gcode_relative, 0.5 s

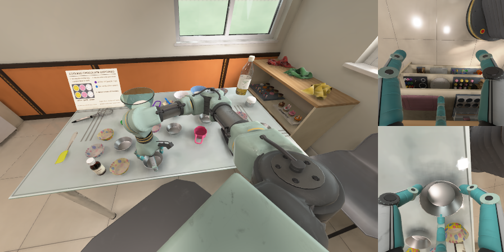R 422 -124 34, 0 0 -100, -24 97 0, 82, tips 0 -49 147, 42 24 147, -42 24 147. L 67 623 140, 0 0 -100, -1 -100 0, 142, tips 0 82 147, 71 -41 147, -71 -41 147. Base. Head -40 45. Camera 85 -51 548, 54 -46 -70, -64 -77 0

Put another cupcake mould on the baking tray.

T1 G91 G1 X-2.8 Y-42.1 Z46.1 A0.0 B0.0 C0.0 S66.6
